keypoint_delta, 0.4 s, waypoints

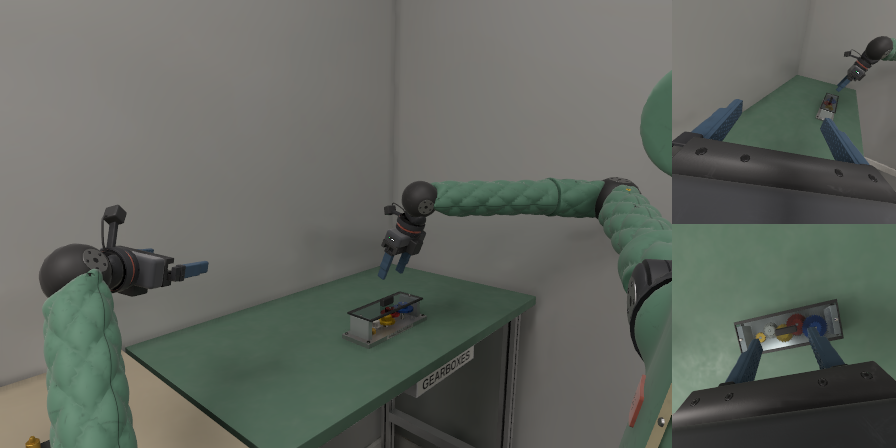R 141 340 1152, -28 92 26, 70 1 72, 64. L -296 218 816, 32 16 93, 93 12 -34, 110. Base. Camera 502, 0 18 98, 100 1 0

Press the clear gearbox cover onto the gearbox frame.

R506467493500500501500500501 L500500500
